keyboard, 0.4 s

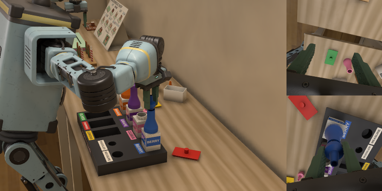R 23 608 1208, 0 100 0, -66 0 -75, 31. L -347 537 1981, 0 100 0, 95 0 32, 71. Base. Camera 829, 0 43 90, 100 1 0

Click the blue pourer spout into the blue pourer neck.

R> f10 s1 x10
